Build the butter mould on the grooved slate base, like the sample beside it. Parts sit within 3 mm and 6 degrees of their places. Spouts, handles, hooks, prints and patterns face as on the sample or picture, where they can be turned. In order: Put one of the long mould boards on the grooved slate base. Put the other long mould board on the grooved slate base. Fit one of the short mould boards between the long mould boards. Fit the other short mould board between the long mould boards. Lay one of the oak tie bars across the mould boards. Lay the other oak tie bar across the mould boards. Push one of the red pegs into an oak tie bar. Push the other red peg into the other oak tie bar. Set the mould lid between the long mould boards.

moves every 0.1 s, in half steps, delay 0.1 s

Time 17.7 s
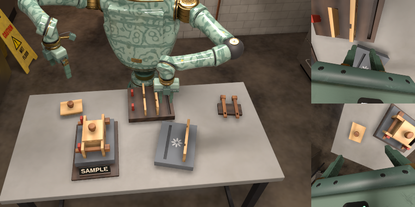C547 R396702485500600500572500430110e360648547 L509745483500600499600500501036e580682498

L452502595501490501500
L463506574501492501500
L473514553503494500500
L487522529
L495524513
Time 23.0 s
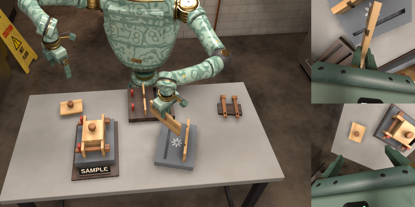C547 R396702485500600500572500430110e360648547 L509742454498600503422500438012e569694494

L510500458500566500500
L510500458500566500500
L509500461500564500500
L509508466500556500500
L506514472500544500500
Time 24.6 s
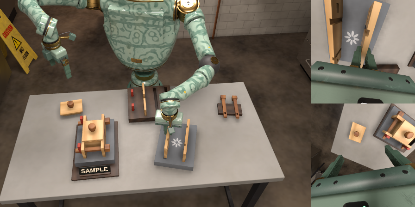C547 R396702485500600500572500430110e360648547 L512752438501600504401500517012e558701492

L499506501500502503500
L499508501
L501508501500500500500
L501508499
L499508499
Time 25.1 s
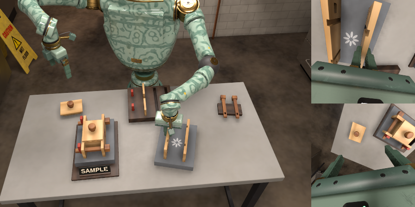C547 R396702485500600500572500430110e360648547 L512754438500600504402499517012e557702493

L500508500
L500508500497500500500
L500508503496500501500
L500508503496500501500
L500508503496500501500
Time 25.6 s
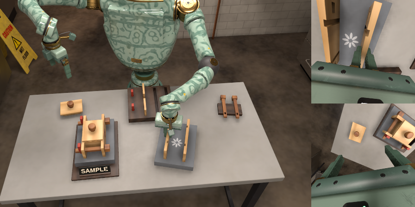C547 R396702485500600500572500430110e360648547 L512756438499600502402499517012e558704494

L500506503496500501500
L500506503
hold
hold
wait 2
L500500500500500500514
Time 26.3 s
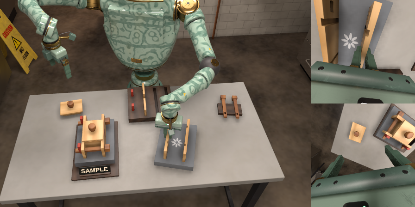C547 R396702485500600500572500430110e360648547 L512758439499600500402499517012e559705495

hold
hold
L501500501
hold
hold
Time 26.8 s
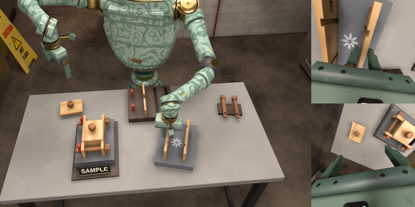C547 R396702485500600500572500430110e360648547 L512758439499600500402499517026e559705495

hold
hold
hold
L500488500
L500472500
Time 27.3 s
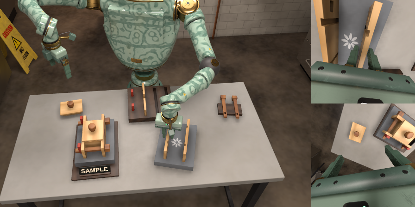C547 R396702485500600500572500430110e360648547 L512758439499600500402499517026e559705495

L500452503
L497442508500498500510
L487452524500496500500
L476470542500494500500
L466488563500490500500
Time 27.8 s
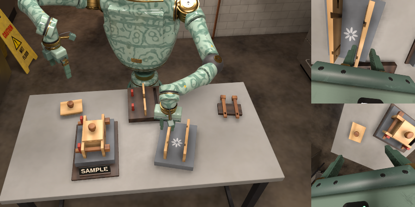C547 R396702485500600500572500430110e360648547 L510746442499600500401499515036e561700493

L458500578500488500500
L454506588501488499500
L451508591501486499500
L450508589500486500500
L451508591501486501500
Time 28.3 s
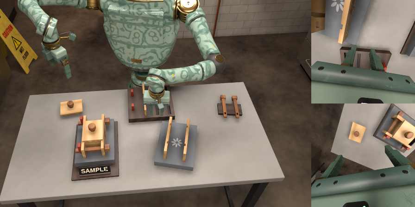C547 R396702485500600500572500430110e360648547 L498747464500600499400500503036e564700494

L451506591501486501500
L453508587501488501500
L461514570503490500500e473514498
L473520550503492500500
L485524528
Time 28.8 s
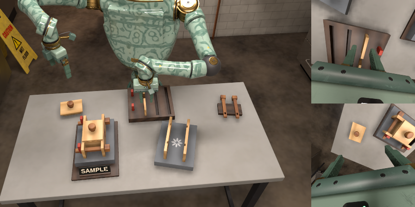C547 R396702485500600500572500430110e360648547 L487750486500600500400500492036e559702493

L494524511
L500514503500500500500
hold
hold
L500508500
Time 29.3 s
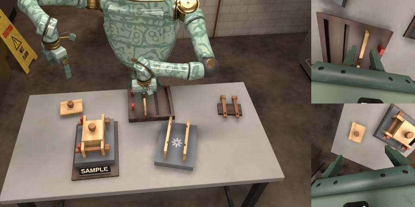C547 R396702485500600500572500430110e360648547 L486754488500600500400500491036e558705494

L499518499
L499530501
L499536501
L500532500
L500522500
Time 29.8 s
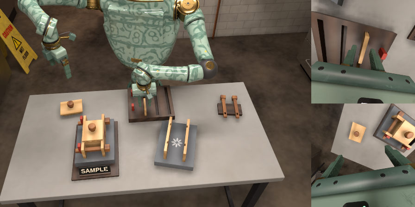C547 R396702485500600500572500430110e360648547 L485761488500600500400500491036e557709496

L500512503
hold
hold
L500498500500500500464
hold
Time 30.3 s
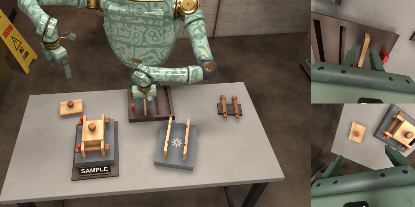C547 R396702485500600500572500430110e360648547 L485764488500600500400500491033e557711497

hold
hold
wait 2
L500486500
L500470500
L500446500
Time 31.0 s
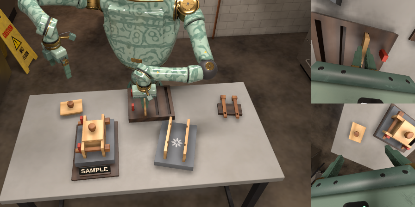C547 R396702485500600500572500430110e360648547 L485761488500600500400500491009e557710497

L501428499
L507418490500494500500e505448479
L515420475503484500500
L528436451503470500500
L543454426503458500500
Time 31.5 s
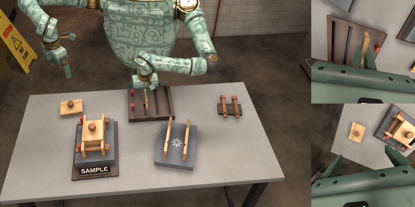C547 R396702485500600500572500430110e360648547 L487742484499600500402499483009e559698492

L555470407503446500500
L561480395503438500500
L561484393501434501500
L561484390501434501500
L564484390500434500500
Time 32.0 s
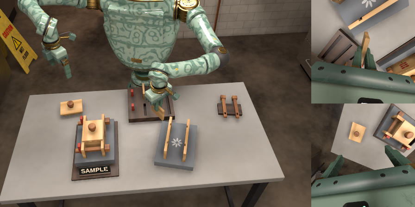C547 R396702485500600500572500430110e360648547 L502735457497600504426500433009e566689492

L562484391499436501500
L558486398499440501500
L550490411499446501500
L537496432499458501500
L527508453499472499500
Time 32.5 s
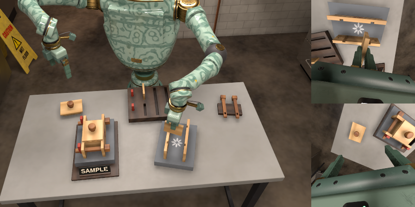C547 R396702485500600500572500430110e360648547 L518731429493600503472501404009e562684489

L515526475499486499500
L504538490
L500530500
L499516501499500499500
L499508501
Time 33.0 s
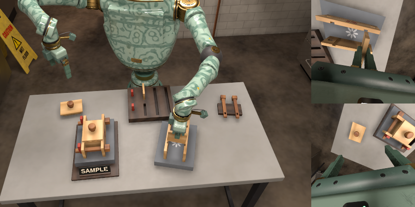C547 R396702485500600500572500430110e360648547 L520737424493600501482500402009e557686488

L500506503
hold
hold
hold
L499502501
L501506501500498503500
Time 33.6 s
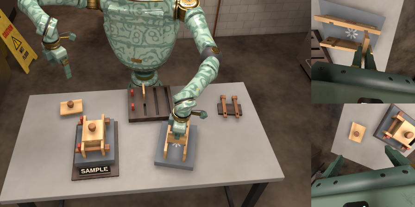C547 R396702485500600500572500430110e360648547 L520739424494600501482500402009e557686488

L501508501
L501508501
L501506501
L501506501
L501506501
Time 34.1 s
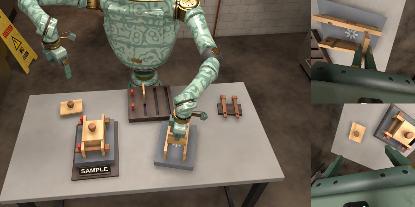C547 R396702485500600500572500430110e360648547 L520741424492600501483500402009e558688489

L501508501
L500506500
L500502500
hold
hold
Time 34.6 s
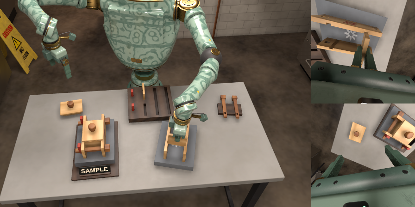C547 R396702485500600500572500430110e360648547 L521743424492600501483500402009e557688489

L499508501497498494500
L497518503497500489500
L497528503499500490500
L499536501499500493500
L501544501499500496500
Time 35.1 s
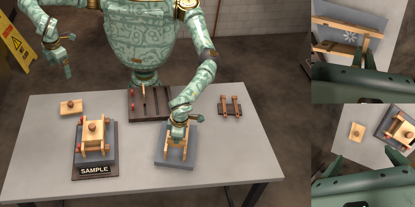C547 R396702485500600500572500430110e360648547 L520748425499600500483500401009e555690489

L500546503
L501534501
L500520500
L499508501
hold
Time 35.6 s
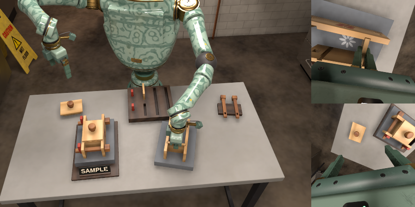C547 R396702485500600500572500430110e360648547 L520757425500600500483500401009e553694489

L501500501
hold
L501500501500500500515
hold
hold
L500498500
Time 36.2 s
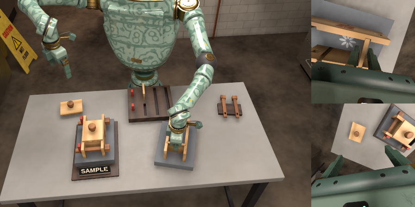C547 R396702485500600500572500430110e360648547 L520757425500600500483499401024e553695489

hold
hold
hold
L500486500
L499470501
L497452506500502500500
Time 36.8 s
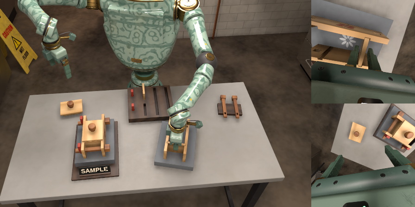C547 R396702485500600500572500430110e360648547 L520755424500600499483499401024e553694489

L494442514500506500512
L488456534500514500500
L477478557500524500500
L465494585500534500500
L456502605501544501500
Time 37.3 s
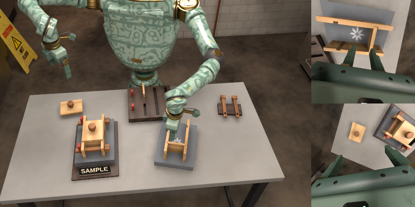C547 R396702485500600500572500430110e360648547 L516745434500600498469499405036e561691490

L452506618503548500500
L450506622503550500500
L449506620503550500500
L450506622503550500500
L450506622503550500500
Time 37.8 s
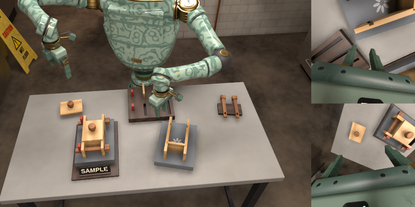C547 R396702485500600500572500430110e360648547 L503746466500600499430499428036e570694495

L449506620503550500500
L447506622503550500500
L449506620503550500500
L452506615503548500500
L455506606501544501500
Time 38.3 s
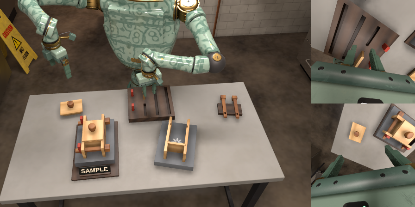C547 R396702485500600500572500430110e360648547 L490748498500600499405500467036e563697493

L465510585501534501500
L476516562503524500500
L485522534501514499500e476530506
L494524514e493530510
L498516504
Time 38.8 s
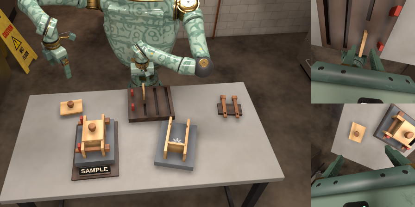C547 R396702485500600500572500430110e360648547 L483752515500600500400500491036e551703492

L501506501
hold
hold
L500508500
L503518500
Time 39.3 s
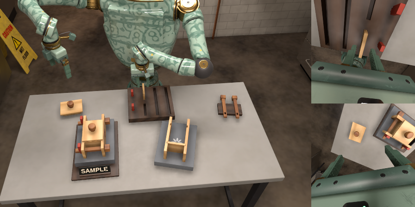C547 R396702485500600500572500430110e360648547 L483754516500600500400500491036e551705493

L503530500
L501540501
L501534501
L501522501
L501512501
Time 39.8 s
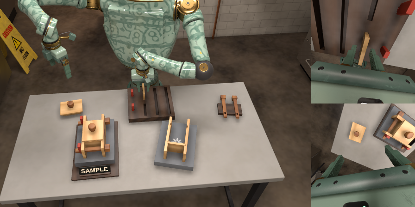C547 R396702485500600500572500430110e360648547 L483763516500600500400500491036e553711496

hold
hold
L500498500501500501464
hold
hold
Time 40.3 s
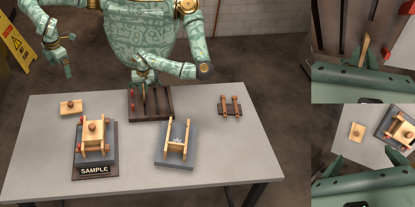C547 R396702485500600500572500430110e360648547 L483764515500600500400500491009e553712497

hold
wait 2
L500488503
L500472500
L502450496
L506434492500496500500
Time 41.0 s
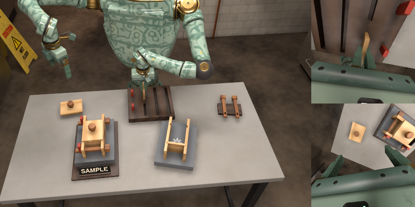C547 R396702485500600500572500430110e360648547 L483759515499600501400500491009e553710496

L518436475500486500500
L528446454501474499500e538454491
L544462430503460500500e559466504
L557474412503450500500e573468513
L562478403503444500500e573470519
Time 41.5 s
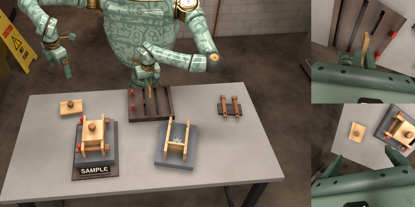C547 R396702485500600500572500430110e360648547 L491745503499600502406500467009e561697492

L563476398501442501500
L565478400501442501500
L565478400501444501500
L563478401500444500500
L563478401500444500500
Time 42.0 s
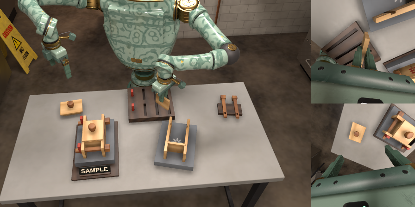C547 R396702485500600500572500430110e360648548 L509739475496600503437500423009e578689498

L560478407501446501500
L554480415499450501500
L543486432499460501500
L531492448500472500500
L518508469499484499500
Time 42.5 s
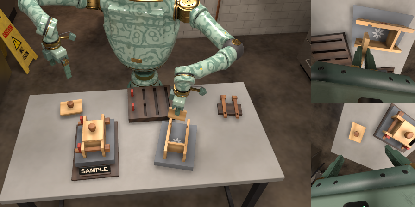C547 R396702485500600500572500430110e360648547 L523734452493600502477501403009e581684499

L507520487499492499500
L501518499
L499512501
L499506501
L500504503
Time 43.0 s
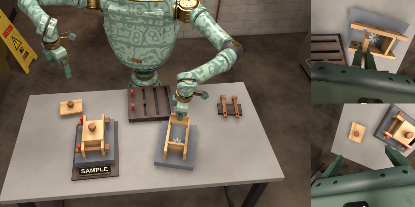C547 R396702485500600500572500430110e360648547 L524738449493600502483500401009e580686498

hold
hold
hold
L500502500499500501500
L501506501
L503508503499500501500
